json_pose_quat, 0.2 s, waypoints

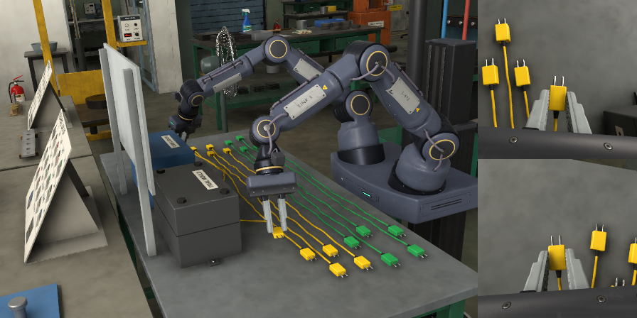R 635 -428 911, 15 -48 -86, -95 -31 0, 21. L 609 317 914, 11 48 -87, 97 -24 0, 21. Camera 1033 1238 1456, -33 -88 -35, -93 37 -6
{"right": {"position": [0.635, -0.428, 0.911], "rotation": [0.154, 0.782, -0.566, 0.210], "gripper": 0.021}, "left": {"position": [0.609, 0.317, 0.914], "rotation": [0.159, -0.760, -0.598, -0.201], "gripper": 0.021}}

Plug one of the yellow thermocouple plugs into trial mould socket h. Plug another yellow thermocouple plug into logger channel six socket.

{"right": {"position": [0.629, -0.377, 0.923], "rotation": [0.134, 0.825, -0.503, 0.219], "gripper": 0.000}, "left": {"position": [0.605, 0.290, 0.926], "rotation": [0.142, -0.807, -0.532, -0.213], "gripper": 0.000}}
